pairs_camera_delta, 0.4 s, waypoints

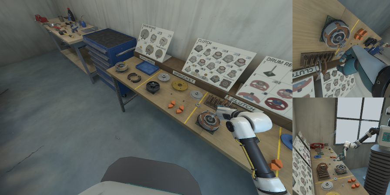R 478 71 634, 57 -36 74, -70 27 67, 5, tips 15 33 124, 16 62 126, 7 43 74, -10 41 65, -22 39 59. Base. Camera 678, 0 -66 -75

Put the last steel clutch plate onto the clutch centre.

position x=+38 y=-17 z=+33 rotation rx=+7.4 ry=-9.8 rz=+26.3 grip=-1 thumb thumb_x=+0 thumb_y=+0 thumb_z=+0 index index_x=+0 index_y=+0 index_z=-1 middle middle_x=+0 middle_y=-1 middle_z=+0 ring ring_x=+0 ring_y=+0 ring_z=+0 little little_x=+0 little_y=+0 little_z=+0 | base forward=+0 left=+0 turn_left=+0.0
